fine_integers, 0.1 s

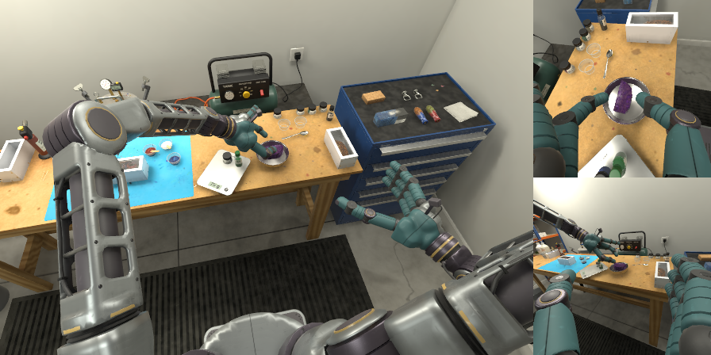R 469 -442 1171, 91 40 -9, 38 -91 -13, 202, tips 0 -119 232, 37 116 235, 0 116 235, -37 116 235. L 865 -185 1025, 25 -67 -70, -96 -23 -12, 59, tips 0 45 232, 37 -164 207, 0 -42 235, -37 -164 206. Camera 45 -17 1936, 57 -11 -82, -20 -98 0
46856,-44198,117070,-20668,-2894,-18340,20170,0,-11902,23208,3685,11634,23473,0,11634,23473,-3685,11634,23473,86506,-18461,102511,19952,-16553,9396,5911,0,4523,23174,3685,-16415,20676,0,-4218,23490,-3685,-16426,20645

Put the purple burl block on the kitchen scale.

46862,-44183,117081,-20656,-2918,-18345,20170,0,-11900,23209,3685,11633,23473,0,11633,23473,-3685,11633,23473,86595,-18853,102509,19933,-16546,9525,5938,0,4535,23169,3685,-16420,20696,0,-4193,23484,-3685,-16363,20716
